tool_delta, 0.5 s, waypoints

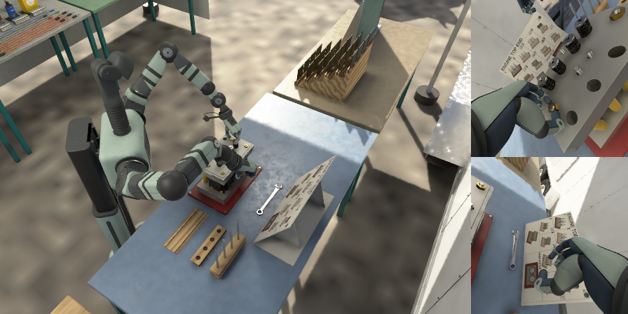R 28 1147 944, -1 100 0, 95 1 30, 15, tips 14 20 91, 15 58 92, 6 37 62, -9 33 55. L -30 1231 1237, 0 100 0, -73 1 69, 9, tips 16 -22 91, 15 -52 91, 6 -36 54, -8 -35 48. Base. Camera 1428, -1 74 68, 100 1 0

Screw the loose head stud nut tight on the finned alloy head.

R500500500500500500499t500500500i500500500m500500500r500500499 L500501501499500437502t498502500i500499500m500499499r500500500 B500500500
